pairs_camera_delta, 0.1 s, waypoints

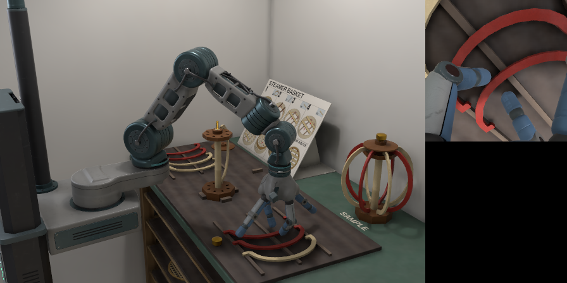R 180 233 1405, 1 94 35, -50 -30 82, 27, tips 0 -23 157, 124 0 138, 0 23 157, -124 0 138. Base. Camera 753, -2 -94 -35

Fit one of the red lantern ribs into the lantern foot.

position x=+0 y=+14 z=+5 rotation rx=-0.1 ry=-0.4 rz=+0.0 grip=+2 thumb thumb_x=+0 thumb_y=-1 thumb_z=+0 index index_x=-1 index_y=+0 index_z=+1 middle middle_x=+0 middle_y=+0 middle_z=+0 ring ring_x=+1 ring_y=+0 ring_z=+1 | base forward=+0 left=+0 turn_left=+0.0
